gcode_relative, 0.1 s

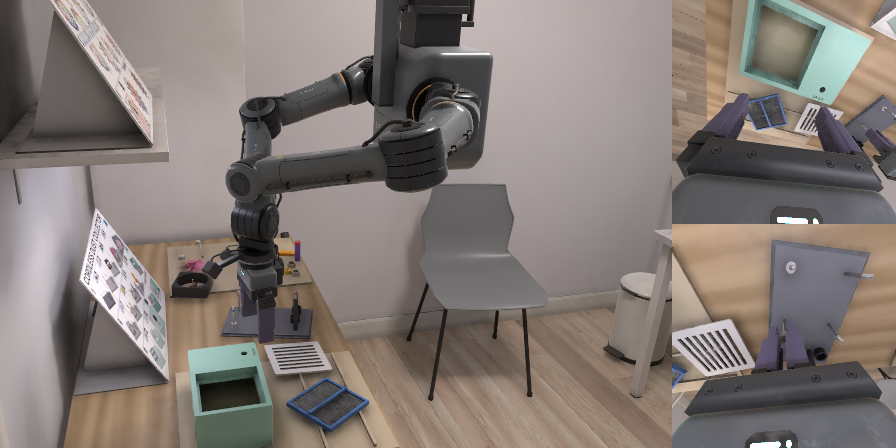R 398 49 901, 0 0 -100, 2 -100 0, 13. L 455 370 1038, 0 0 -100, 17 -98 0, 94. Base. Camera 582 1425 1653, -24 -90 -36, -97 24 2

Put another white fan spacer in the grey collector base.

T1 G91 G1 X0.3 Y-0.1 Z-9.7 A0.0 B0.0 C0.0 S0.0
